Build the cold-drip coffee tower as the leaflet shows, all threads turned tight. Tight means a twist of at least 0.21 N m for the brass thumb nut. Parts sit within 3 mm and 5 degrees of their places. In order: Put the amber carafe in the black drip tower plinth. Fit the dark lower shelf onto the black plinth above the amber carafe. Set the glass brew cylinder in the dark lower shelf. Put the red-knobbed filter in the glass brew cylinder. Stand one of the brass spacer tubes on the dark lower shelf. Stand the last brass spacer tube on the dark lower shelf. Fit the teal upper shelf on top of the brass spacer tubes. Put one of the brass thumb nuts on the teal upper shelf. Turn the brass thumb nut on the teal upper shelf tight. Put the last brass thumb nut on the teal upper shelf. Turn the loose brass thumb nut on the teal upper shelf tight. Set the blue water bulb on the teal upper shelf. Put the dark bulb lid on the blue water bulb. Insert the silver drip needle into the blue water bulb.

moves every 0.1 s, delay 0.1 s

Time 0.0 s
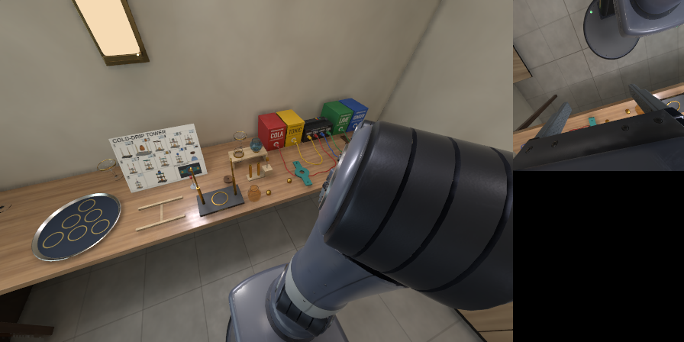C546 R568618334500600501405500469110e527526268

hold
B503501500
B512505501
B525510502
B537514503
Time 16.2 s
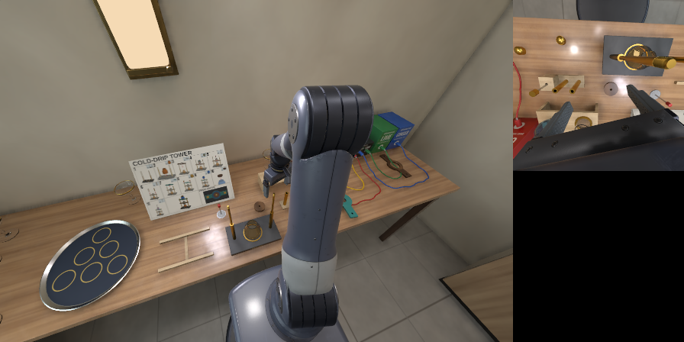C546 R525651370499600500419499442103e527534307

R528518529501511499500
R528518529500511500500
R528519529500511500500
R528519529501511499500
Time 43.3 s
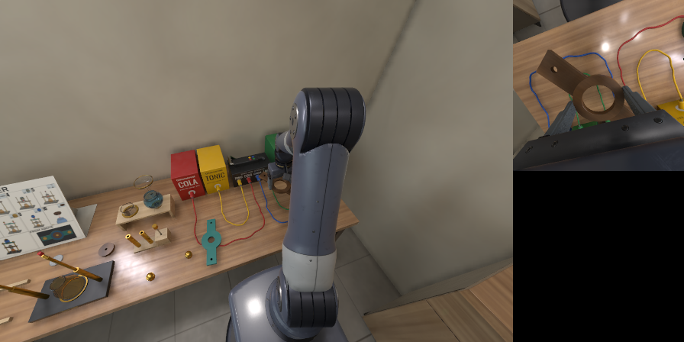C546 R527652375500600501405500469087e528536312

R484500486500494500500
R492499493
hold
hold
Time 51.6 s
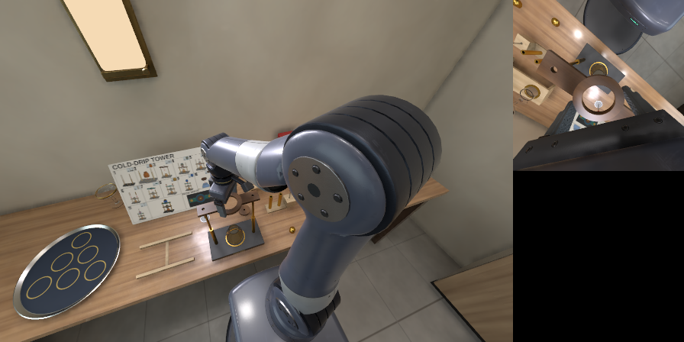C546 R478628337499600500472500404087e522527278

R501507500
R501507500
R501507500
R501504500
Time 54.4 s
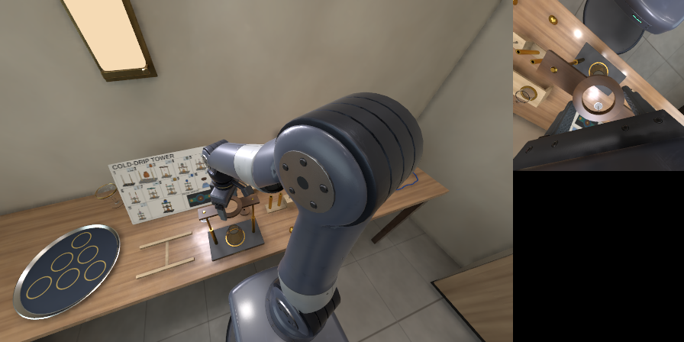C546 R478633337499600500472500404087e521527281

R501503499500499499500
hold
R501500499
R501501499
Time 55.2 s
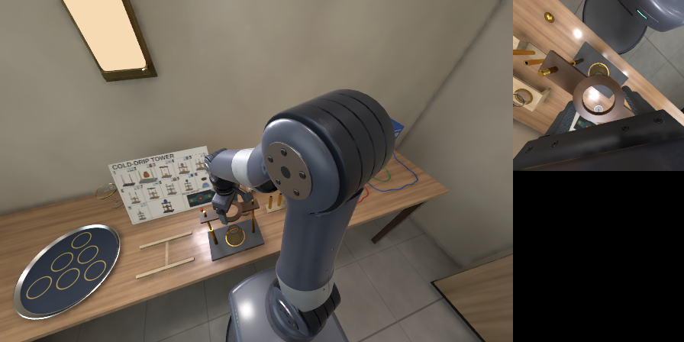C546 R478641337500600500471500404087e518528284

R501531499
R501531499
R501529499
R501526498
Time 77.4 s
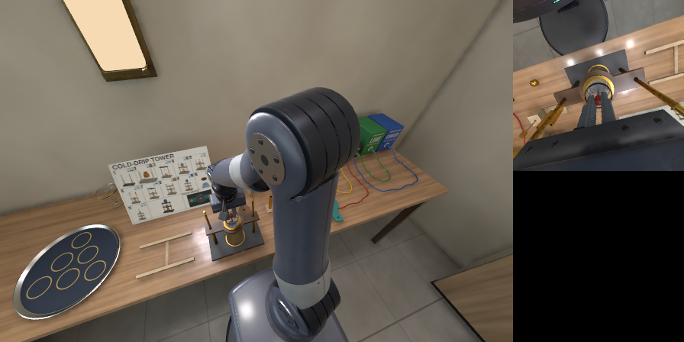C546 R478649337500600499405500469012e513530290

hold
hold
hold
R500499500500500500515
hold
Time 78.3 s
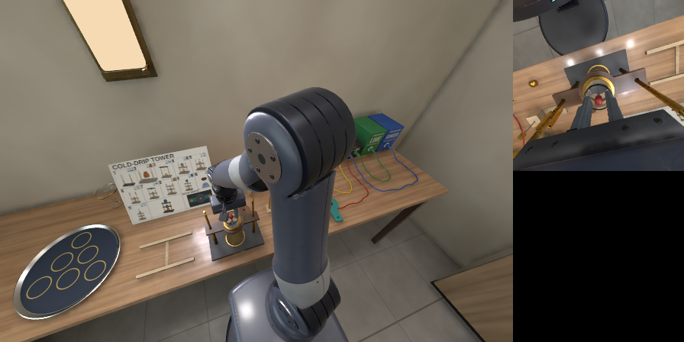C546 R478650337500600499405500469027e513530291

R501487500
R501472501
R504460504500502501500
R508456507500504500505
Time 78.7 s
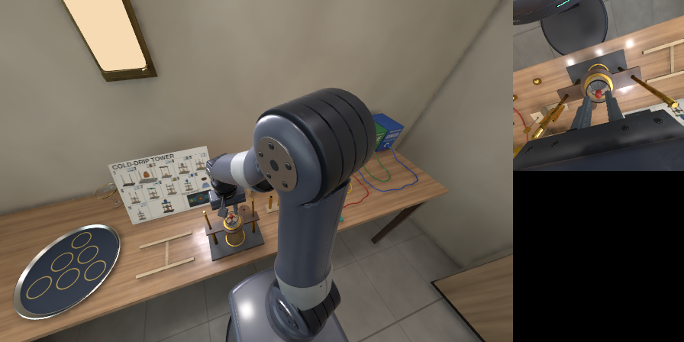C546 R478642337500600499405499470027e516529287

R517459516500507500500
R526468525500511500508
R533483532500515500500
R536494535500517499504
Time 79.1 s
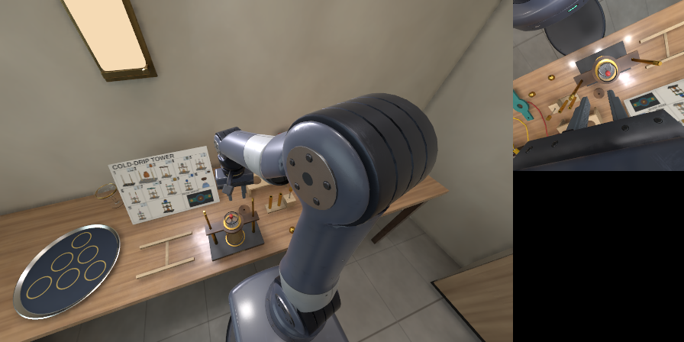C546 R487627345499600500402499482035e523527280

R536505535500517499500
R534513533500518499500
R531521530501518499500
R528528527501518499500
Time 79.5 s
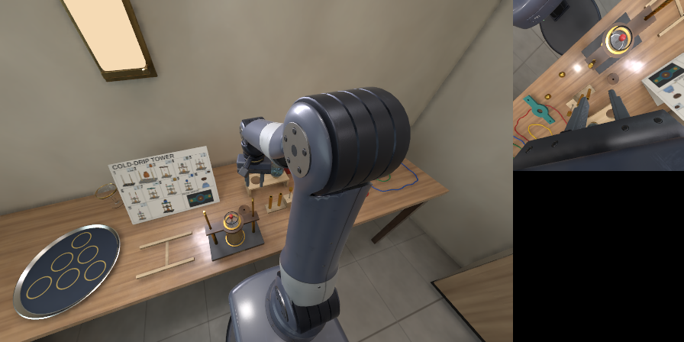C546 R502630360499600499400499509039e523528288

R525536523500518500500
R521541520500517500503
R519544517501517499500
R517545516501516499500
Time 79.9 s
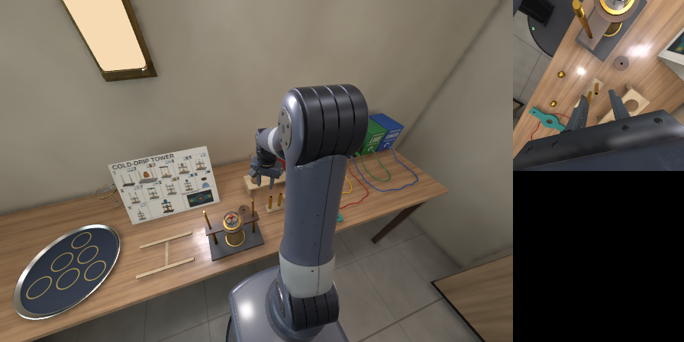C546 R512646369499600499406500535042e523533303

R516543514501515500500
R514540513501514500500
R509530508501509500500
R505520504500504500500
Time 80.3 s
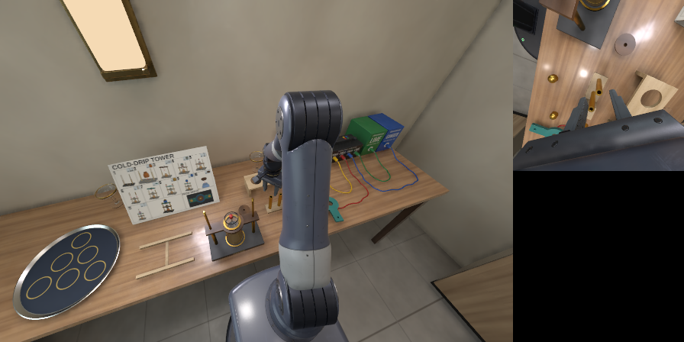C546 R519664375500600500416500555042e523541319

R502510501
hold
hold
hold
hold
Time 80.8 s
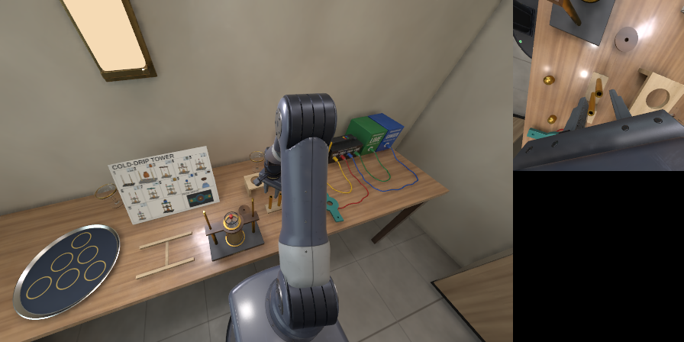C546 R520668376500600500417500556042e524544323

hold
hold
R500499498
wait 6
R501509501
R501518502501501500500
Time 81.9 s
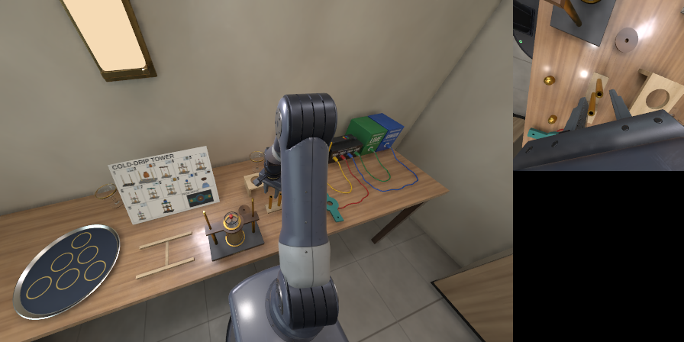C546 R520668376500600500417500556042e524543323

R501525501
R500525500500500500487
R500521500
R500514500
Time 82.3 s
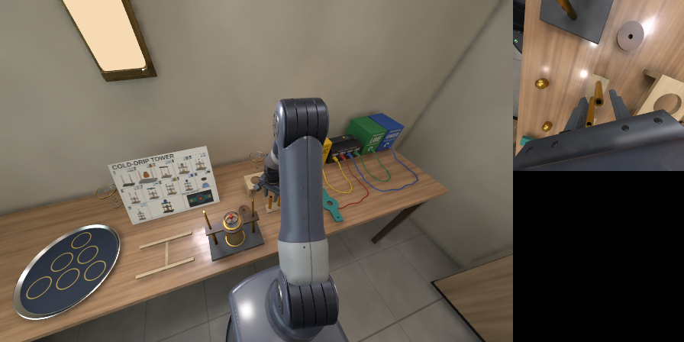C546 R520678377500600500418500557037e523549330

R501507499
hold
hold
R500499499501500500478
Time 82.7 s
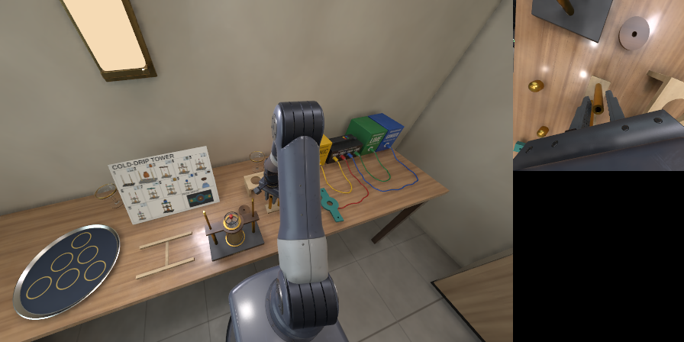C546 R520682377500600500418500557029e523551332

hold
hold
hold
hold
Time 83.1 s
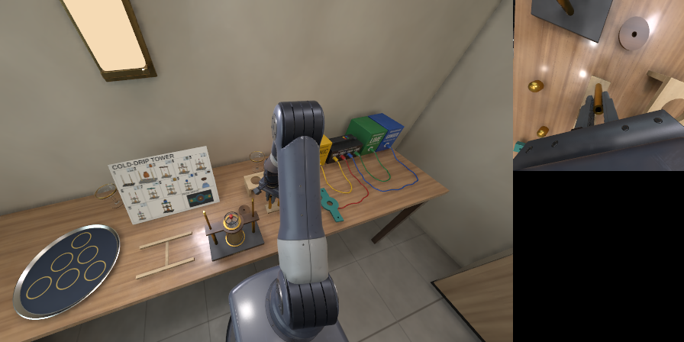C546 R520682377500600501418499557017e523551332

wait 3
R500488500
R500474499
R496462496500498500500
R490456491500495500500
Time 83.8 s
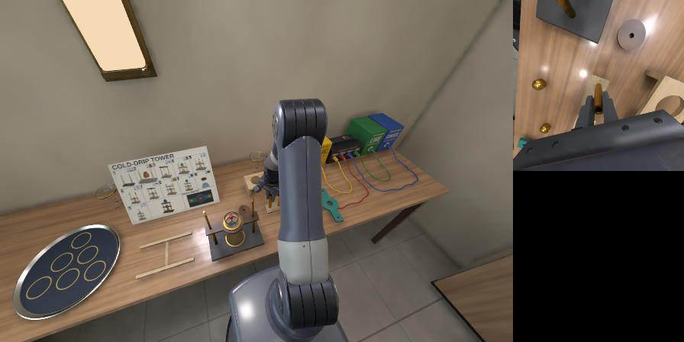C546 R520677376500600501418500557017e523548329

R480457484500491500500
R472462478500488500500
R469466475500487500500
R468466474499486501500
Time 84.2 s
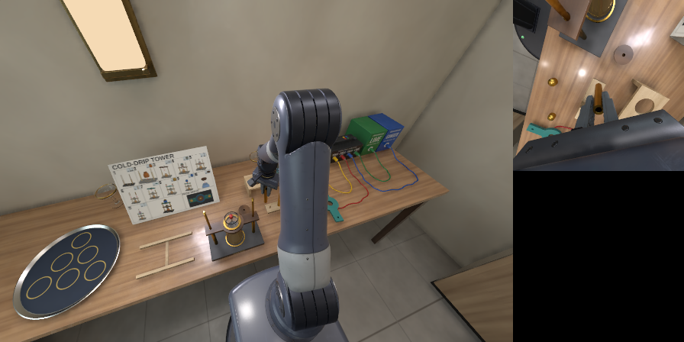C546 R511659370500600501411500546017e520538314

R468466474499486501500
R468467474500486500500
R468467475500486500500
R468466475500486500500
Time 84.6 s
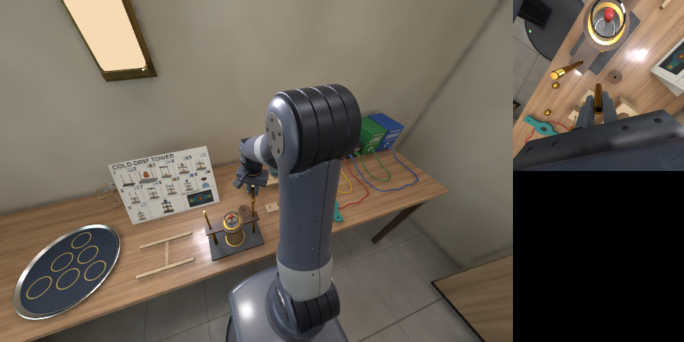C546 R497644359500600501404500526017e518531298

R467465475500486500500
R467466475500486501500
R467466475499486501500
R468466475499486500500
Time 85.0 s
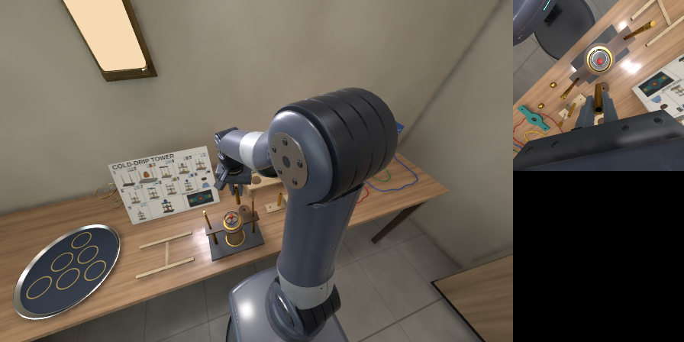C546 R483630349500600502400500506017e520528285

R467466475500486500500
R467466476500486501500
R469468477500486501500
R472472479499487500500
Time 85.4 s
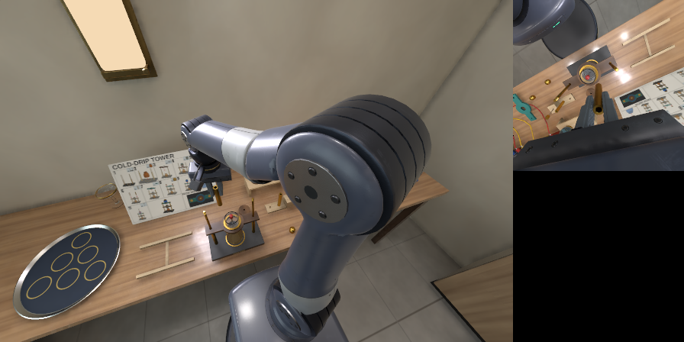C546 R468615338499600501401500484017e521527278

R479483484499491500500
R487496490500495500500
R494501495500497501500
hold
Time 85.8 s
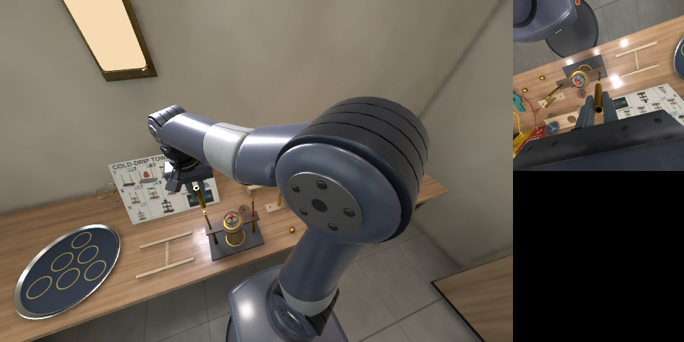C546 R459608330500600501404500470017e521527277

hold
hold
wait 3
R501499501
hold
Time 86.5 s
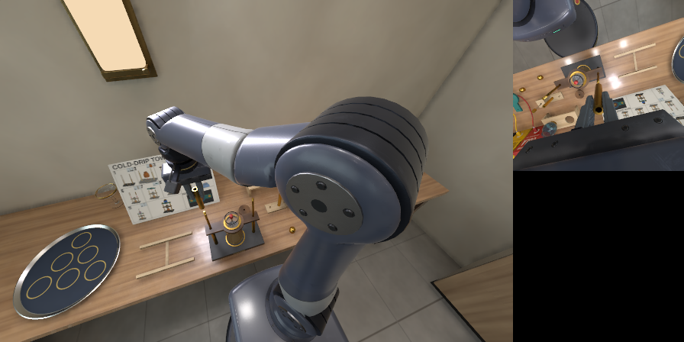C546 R458608330499600501405499469017e521527277

hold
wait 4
R502504500
R502508499
R502509499
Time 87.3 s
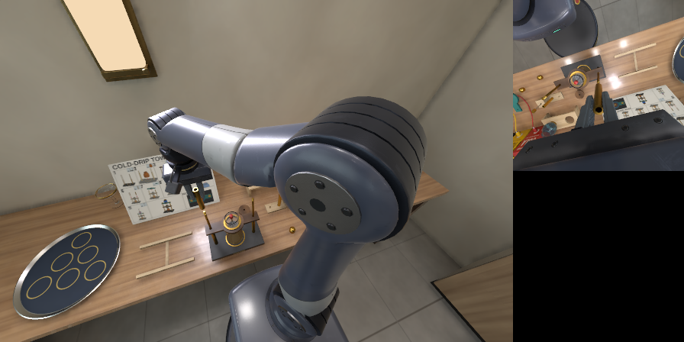C546 R458609330499600501405499469017e520527277

R501508499
R501507500
R501507500
R501507500499500500500
